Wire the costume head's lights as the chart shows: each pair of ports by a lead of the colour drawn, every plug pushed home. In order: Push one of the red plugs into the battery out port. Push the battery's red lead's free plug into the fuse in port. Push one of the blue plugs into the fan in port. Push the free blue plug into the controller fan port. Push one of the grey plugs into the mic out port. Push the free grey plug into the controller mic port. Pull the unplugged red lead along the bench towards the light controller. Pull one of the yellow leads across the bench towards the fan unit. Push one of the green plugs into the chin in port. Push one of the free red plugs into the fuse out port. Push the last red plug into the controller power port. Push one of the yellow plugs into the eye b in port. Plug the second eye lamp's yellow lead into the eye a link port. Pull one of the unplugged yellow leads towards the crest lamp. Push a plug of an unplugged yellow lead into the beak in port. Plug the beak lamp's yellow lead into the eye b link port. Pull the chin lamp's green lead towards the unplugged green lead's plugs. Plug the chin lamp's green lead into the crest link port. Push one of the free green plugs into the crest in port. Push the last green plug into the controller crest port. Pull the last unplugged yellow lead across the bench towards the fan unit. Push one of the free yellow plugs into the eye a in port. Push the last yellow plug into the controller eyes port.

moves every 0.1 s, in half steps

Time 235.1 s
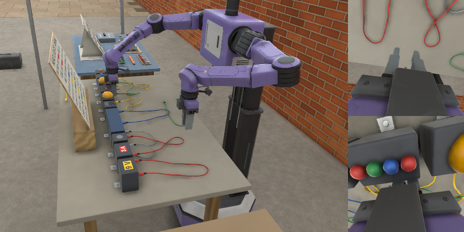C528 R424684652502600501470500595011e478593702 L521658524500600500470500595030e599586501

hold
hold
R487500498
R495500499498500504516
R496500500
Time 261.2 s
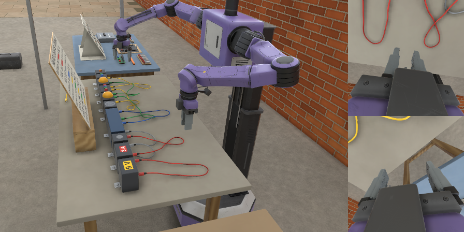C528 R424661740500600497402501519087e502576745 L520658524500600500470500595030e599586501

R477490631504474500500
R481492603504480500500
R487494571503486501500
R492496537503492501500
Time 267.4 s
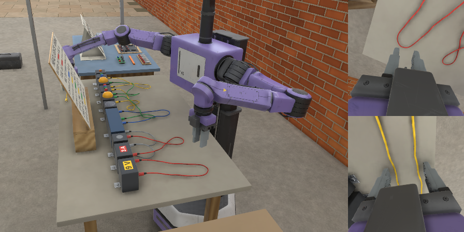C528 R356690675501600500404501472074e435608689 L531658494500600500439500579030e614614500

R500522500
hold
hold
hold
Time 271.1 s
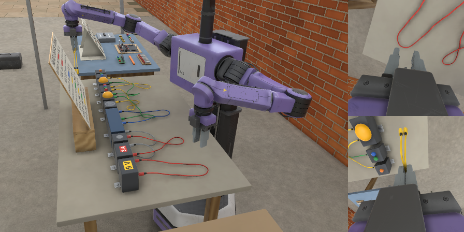C528 R367630679500600500404500472006e445594702 L531658494500600500439500579030e614614500

hold
hold
hold
hold
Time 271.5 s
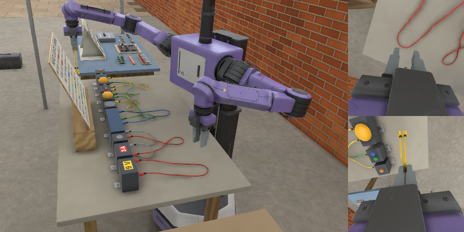C528 R367630679500600500404500472006e445594702 L531658494500600500439500579030e614614500

hold
hold
hold
hold
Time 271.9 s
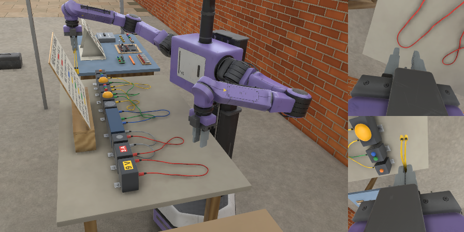C528 R367630679500600500404500472006e445594702 L531658494500600500439500579030e614614500

hold
hold
hold
hold
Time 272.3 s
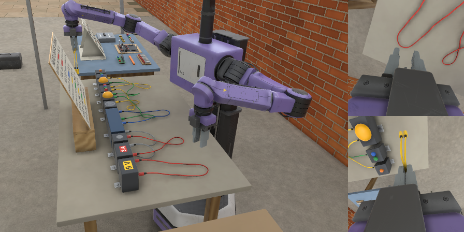C528 R367630679500600500404500472006e445594702 L531658494500600500439500579030e614614500

hold
B497500496
B489500484
B478501466
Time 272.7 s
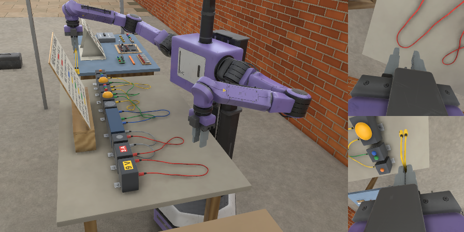C528 R368630681501600501404501474006e447594704 L531659495500600500440500580030e614614500

R505496509 L503496505 B468502448
R508496514 B460503436
R506498510 L501496506 B456503431
B455503430
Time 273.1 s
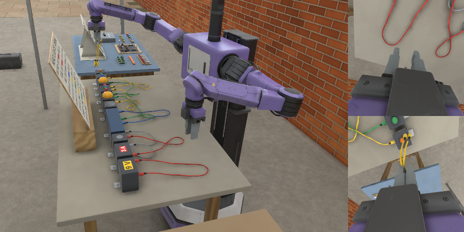C528 R396630722500600500400500490006e477594730 L523658510500600500454500589030e606614499

B457503434
B462503442
B470502456
R496500498 B481501473
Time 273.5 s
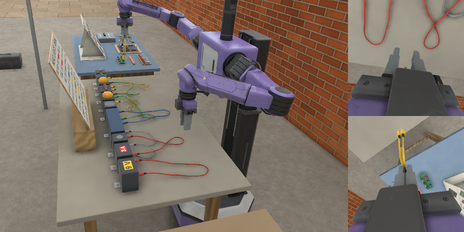C528 R431629756500600500400500508006e511594750 L519658525500600500470500596030e598614500

R493500492 L497502495
R489502490 L496504493
hold
hold
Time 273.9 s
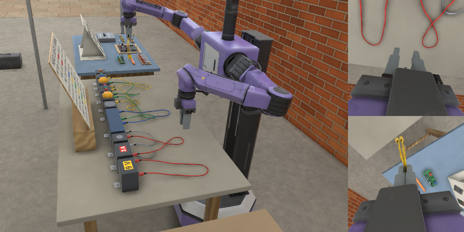C528 R433630758501600500400501509006e514594751 L518659525500600500472500596030e598614501

hold
hold
hold
hold
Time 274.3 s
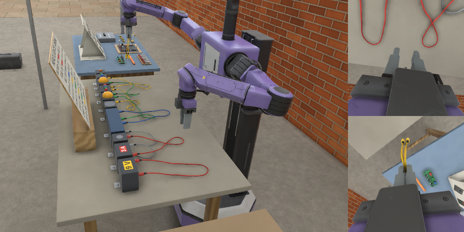C528 R433630758500600500400500509006e514594751 L519658526500600500472500596030e598614501

hold
hold
hold
hold
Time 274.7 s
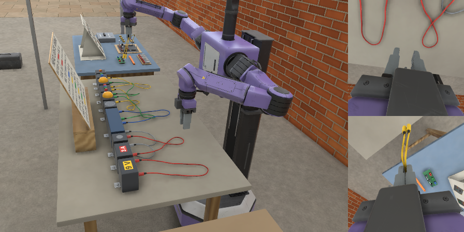C528 R433630758500600500400500509005e514594751 L519658526500600500472500596030e598614501

hold
hold
hold
hold
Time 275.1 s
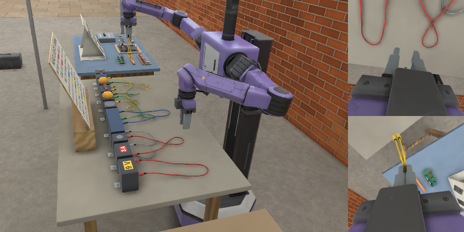C528 R433630758500600500400500509006e514594751 L519658526500600500472500596030e598614501

hold
hold
hold
hold
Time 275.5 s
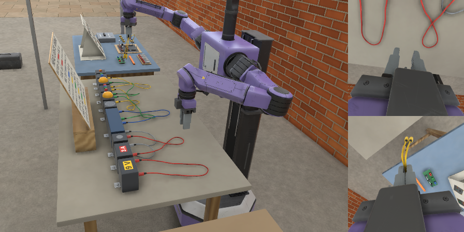C528 R433630758500600500400500509005e514594751 L519658526500600500472500596030e598614501

hold
hold
hold
R514500473500498500500
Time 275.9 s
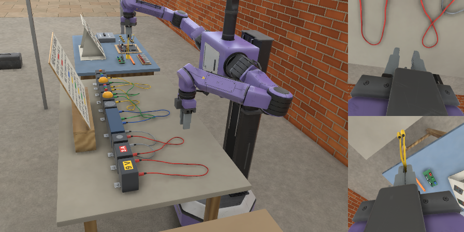C528 R433630758500600500400500509006e514594751 L519658526500600500472500596030e598614501

R531500444500496500500
R549498412500494500500
R560498395500492500500
R565498383497492499500
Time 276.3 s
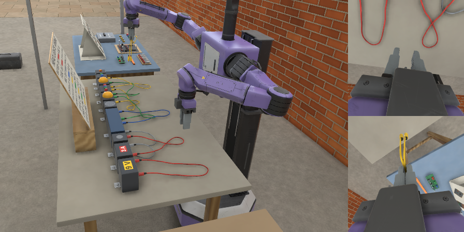C528 R440630745499600501400499506006e520598755 L519658526500600500472500596030e598614501

R567500380497490499500
R567500380499490498500
R567500380499490498500e506518506
R569500378499492498500
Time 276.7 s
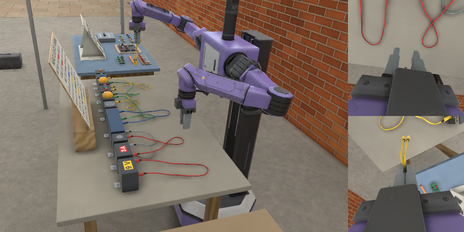C528 R451630725499600501400499500006e523603757 L519658526500600500472500596030e598614501

R569502378499492498500
R567500380499492498500
R567500380499490498500
R567502380497490499500e482468485
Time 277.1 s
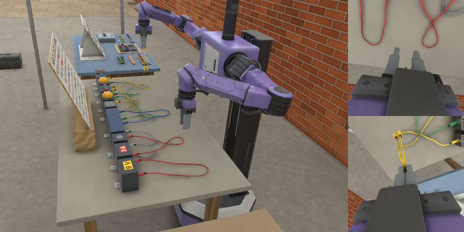C528 R463630704499600501400499495006e522601757 L519658526500600500472500596030e598614501

R567506380497490499500e476464480
R566512382497492499500
R565516383499492498500
R563520384499492498500
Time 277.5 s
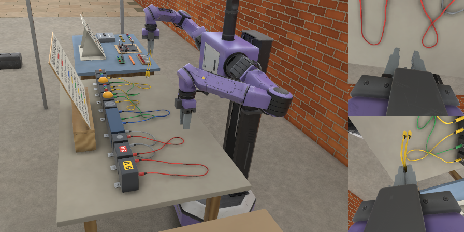C528 R474631683499600501400499490006e518593753 L519658526500600500472500596030e598615501

R562524387499492498500
R562530390497492499500
R560534391497492499500
R560536391496492498500
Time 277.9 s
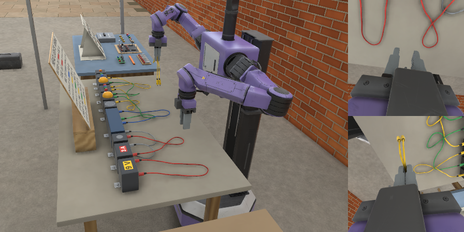C528 R485636664499600501401499486006e511582743 L519658526500600500472500596030e598615501

R558538392497492499500
R558538392497490499500
R559538394497490499500e449460397
R559538394497492499500e450468390
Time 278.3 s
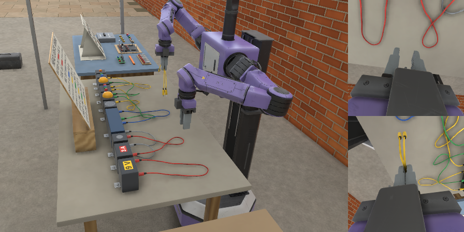C528 R493642648499600501402499481006e502572727 L519658526500600500472500596030e598614501

R559538394497492499500e454474383
R558538392497492499500e462478376
R560538391497492499500e470486371
R560538391497492499500
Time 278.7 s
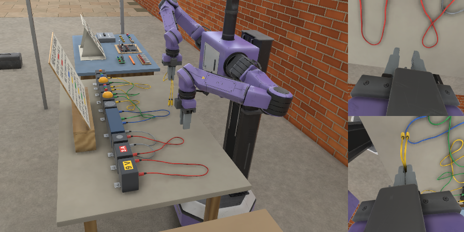C528 R503648630499600501403499477006e495568706 L519658526500600500472500596030e598614501

R559540396497492499500
R551552415497492499500
R542566439497492499500e484524409
R523574477
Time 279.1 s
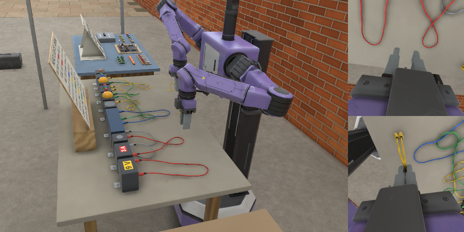C528 R514658612499600501404499472006e493568685 L519658526500600500472500596030e598614501

R505572509
R494566532499498498500
R488562542
R488558545
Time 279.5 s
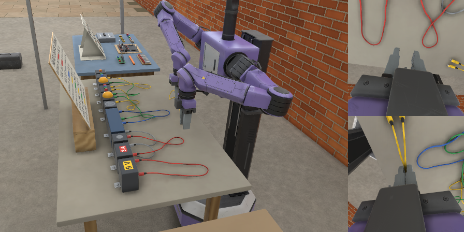C528 R514670615500600500404500471005e490573684 L519658526500600500472500596030e598614501

R487558543e483526522
R487556543e483528522
R488556545e483528522
R486556546e485526521
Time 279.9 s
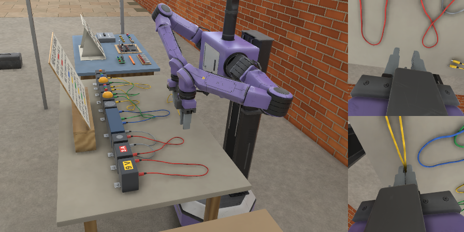C528 R511680623500600500404500470005e487577688 L519658526500600500472500596030e598614501

R488556545
R487550541
R490542534
R494526520
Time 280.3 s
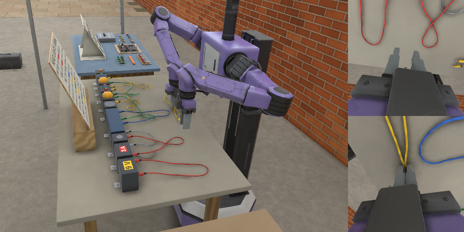C528 R509689630500600500404500470005e485582691 L519658526500600500472500596030e598614501

hold
hold
hold
hold
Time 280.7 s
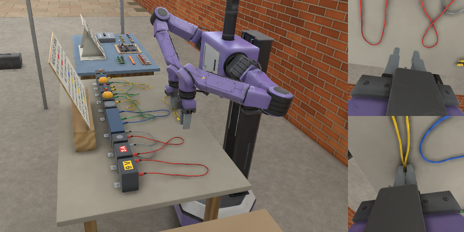C528 R509691631500600500404500470005e485582691 L519658526500600500472500596030e598614501

hold
R500500500500500500540 L511500472
R500500500500500500540 L523500446500498500500
R500498500500500500533 L529500433
